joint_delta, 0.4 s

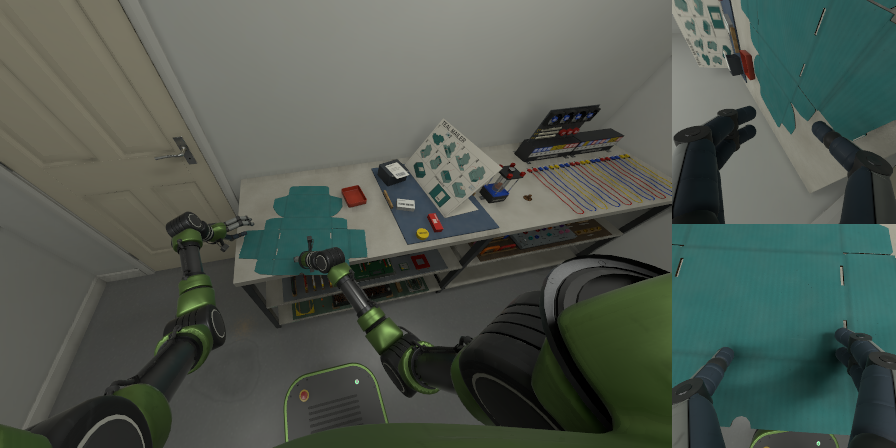R joints -22 3 92 27 -52 93, 590 -17 20, 58 -8 -81, -6 -100 5, 112, tips 0 -65 145, 12 63 147, -12 65 146. L joints 15 29 68 19 -82 -86, 720 229 114, 42 -77 -48, 1 54 -84, 61, tips 0 40 145, 12 -38 146, -12 -38 146. Torso joints 644. Base. Head -12 52. Camera 107 -14 843, 60 -13 -79, -21 -98 0

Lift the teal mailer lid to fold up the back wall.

R504395599560453411496t500501501i500500500m500496501 L497495414534615459501t500500500i500500500m500500500 B500500500 E501500
